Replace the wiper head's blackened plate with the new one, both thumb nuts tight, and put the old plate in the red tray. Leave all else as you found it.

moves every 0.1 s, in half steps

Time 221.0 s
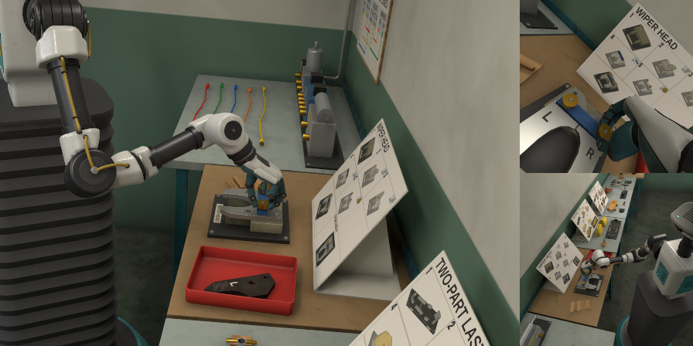C525 R519669575500600501600500503021t515529624i524565625m506566625r490541557l479541552e424639538

R500496500499614501500m500491497r500501498l500501499
R500496500499616501500
R497496500497618500500
R497496500496618501500
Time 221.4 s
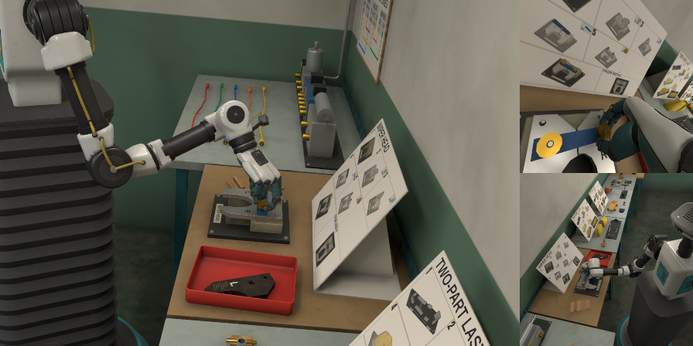C525 R519669575500600501570501429021t516529624i524565625m506565625r490542556l478542551e427647567

R497496500499616501500
R497494500499612501500t501515496i498491498m500493498r500501500
R497494500497576500500t500506499i499497499m500497499
R497494500497524500500t500499500i500501500m500501500r500499500
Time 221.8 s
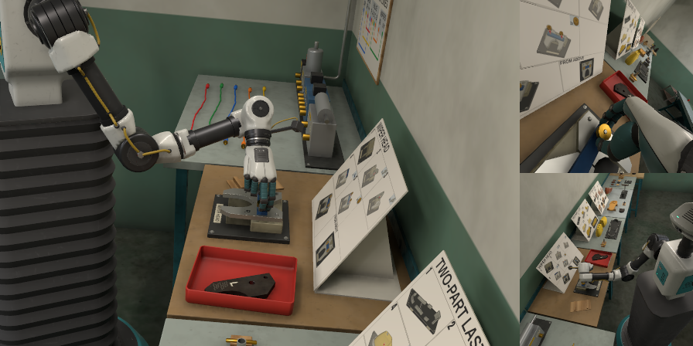C525 R520669575500600500516500401022t515528624i524565626m506566625r490543556l478542551e440642581

R496496498500462500500t500498500i500503500m500503500r500499500
R496496498501414501500t500496500i500505500m500505500
R496496501500388500500t500494500i500507500m500507500r500498502l500499503
R499496501501382499500t499494500m500505500r500499506
